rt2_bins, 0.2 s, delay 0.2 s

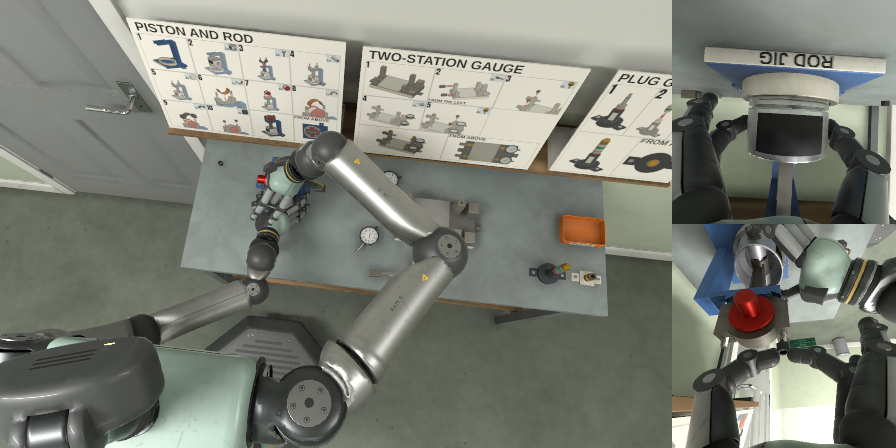R 536 -57 231, -1 53 -85, -100 2 2, 7, tips 0 -14 129, 23 84 142, 0 11 131, -23 83 142. L 568 -61 55, 87 -2 -50, 2 100 1, 77, tips 0 52 145, 23 -78 145, 0 -43 144, -23 -77 145. Base. Camera 160 -266 1307, 27 3 -96, 11 -99 0

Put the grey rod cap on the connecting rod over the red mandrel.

0 128 128 127 128 128 128 255 128 128 128 128 128 128 128 128 128 128 128 128 128 128 128 128 128 128 129 128 128 128 128 128 128 128 128 128 128 128 128 128 128 128
